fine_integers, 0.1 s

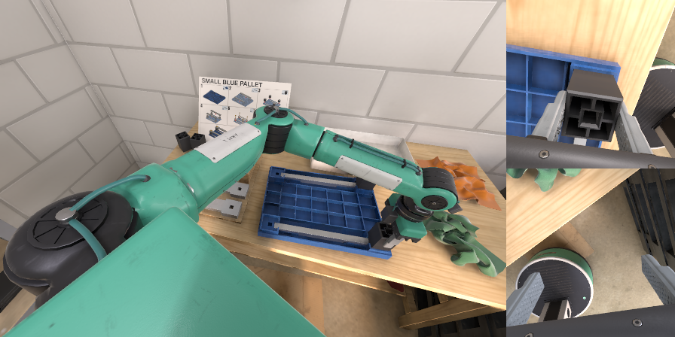R 549 -372 1045, 0 0 -100, 0 -100 0, 110. L 555 -80 884, 0 0 -100, -89 -46 0, 49. Base. Head 39 46. Camera 111 49 1424, 54 44 -72, 63 -78 0
54886,-37243,104451,31416,-8,1,11000,55464,-8023,88354,26837,-16283,0,4941,0,0,0,6807,7998

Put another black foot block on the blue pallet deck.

54919,-37256,104438,31403,-7,-6,11000,55396,-7971,88043,26846,-16289,-1,6441,1,-6,-1,6800,7999
